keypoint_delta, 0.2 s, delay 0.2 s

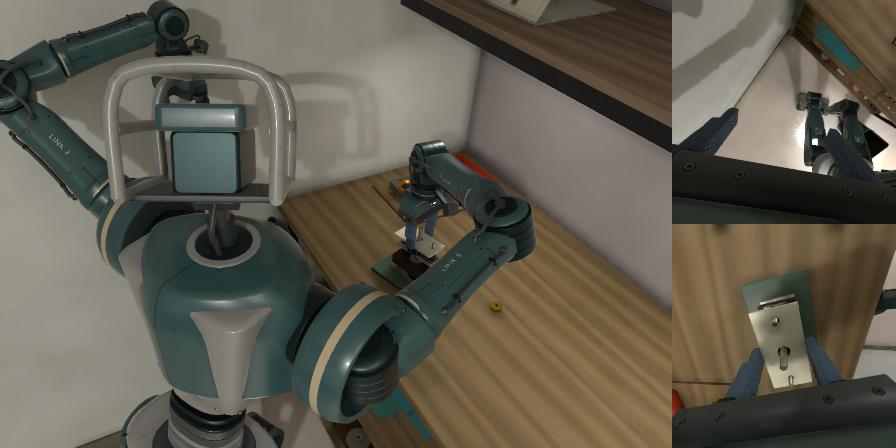R 192 803 969, 0 100 0, -75 0 -67, 52. L -304 557 1035, 0 100 0, 79 0 -61, 110. Base. Camera 930, 0 62 78, 100 -1 0

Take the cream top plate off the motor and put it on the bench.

R499454498496501497504501504 B500500500
